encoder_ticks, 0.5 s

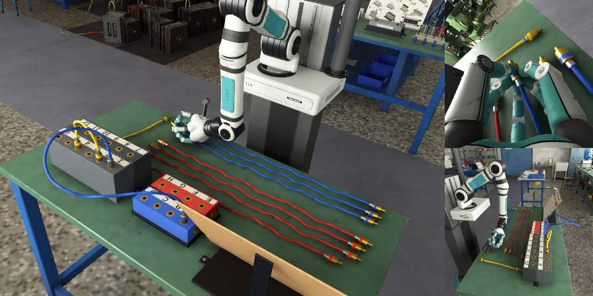R joints -1 52 134 -90 67 7, 360 -225 37, -2 -92 -38, 1 38 -92, 14, tips 0 -22 144, 14 -6 146, 8 8 145, -8 9 145, -15 -5 146. Torso joints 706. Base. Camera 1290 561 798, -69 -44 -57, -57 82 6
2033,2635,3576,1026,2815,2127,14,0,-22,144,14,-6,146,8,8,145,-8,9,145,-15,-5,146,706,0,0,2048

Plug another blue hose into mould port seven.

2122,2376,3678,1029,2602,1998,0,0,-19,142,-1,1,137,0,0,138,0,0,138,-1,0,138,706,0,0,2048
